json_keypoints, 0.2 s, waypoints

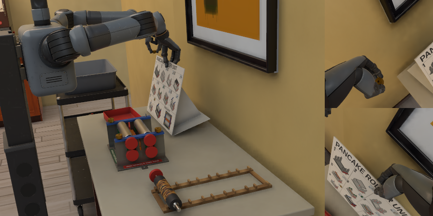R 605 127 275, -22 0 -98, 97 11 -22, 0, tips 17 42 123, 24 57 124, 6 54 125, -13 51 121. L 659 443 294, 1 0 -100, -98 20 -1, 16, tips 16 -28 123, 25 -60 124, 6 -62 124, -14 -43 56. Base. Camera -101 -1621 666, 34 89 -31, 92 -37 -8
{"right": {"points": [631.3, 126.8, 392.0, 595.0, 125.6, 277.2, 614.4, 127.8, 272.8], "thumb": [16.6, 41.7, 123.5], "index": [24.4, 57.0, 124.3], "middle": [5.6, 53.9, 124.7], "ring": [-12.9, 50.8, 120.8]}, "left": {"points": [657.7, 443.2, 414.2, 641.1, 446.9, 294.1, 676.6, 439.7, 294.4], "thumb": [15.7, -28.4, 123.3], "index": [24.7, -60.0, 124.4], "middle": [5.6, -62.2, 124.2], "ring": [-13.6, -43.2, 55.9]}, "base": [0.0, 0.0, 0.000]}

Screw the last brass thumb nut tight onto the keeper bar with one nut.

{"right": {"points": [674.0, 125.0, 374.3, 625.9, 124.1, 264.0, 644.7, 126.3, 257.6], "thumb": [18.9, 65.8, 112.5], "index": [23.4, 42.2, 118.2], "middle": [5.6, 46.8, 121.4], "ring": [-13.1, 47.7, 119.6]}, "left": {"points": [656.5, 443.7, 413.8, 647.3, 445.8, 293.8, 668.0, 441.6, 293.9], "thumb": [18.5, -47.3, 117.3], "index": [23.7, -51.6, 121.7], "middle": [5.6, -53.3, 120.2], "ring": [-13.5, -43.2, 55.8]}}
